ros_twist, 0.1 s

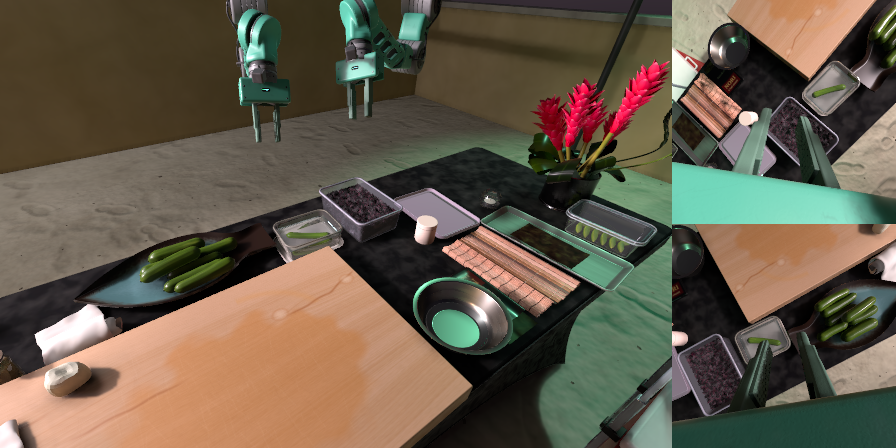R 379 -221 1071, 48 -3 -88, 12 -99 10, 33. L 350 8 1106, 49 -6 -87, -61 -74 -29, 32. Base. Camera 1154 -207 1388, -79 15 -59, 18 98 1

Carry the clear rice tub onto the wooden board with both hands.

right_twist: {linear: {x: -0.005, y: 0.134, z: 0.001}, angular: {x: 0.02, y: -0.19, z: 0.14}}
right_gripper: {position: 0.033}
left_twist: {linear: {x: -0.048, y: 0.053, z: 0.010}, angular: {x: -0.14, y: -0.25, z: 0.63}}
left_gripper: {position: 0.032}
cmd_vel: {linear: {x: 0.000, y: 0.000}, angular: {z: 0.00}}
